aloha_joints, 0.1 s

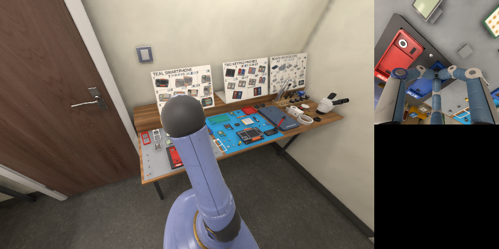R joints -31 25 -39 115 21 47 54, 464 -17 26, 0 -1 -100, 26 -97 1, 8, tips 0 -12 132, 11 6 132, -10 6 133. Torso joints 381. Base. Camera 18 124 647, 69 -23 -69, -32 -95 0
[-0.532, 0.436, -0.686, 2.007, 0.364, 0.825, 0.950, 0.06, 0.000, -0.012, 0.132, 0.011, 0.006, 0.132, -0.010, 0.006, 0.133, 0.381, 0.000, 0.000, 0.000]

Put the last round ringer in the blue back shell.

[-0.526, 0.444, -0.680, 2.011, 0.372, 0.814, 0.942, 0.00, 0.000, -0.010, 0.130, 0.008, 0.005, 0.131, -0.008, 0.004, 0.131, 0.381, 0.000, 0.000, 0.000]
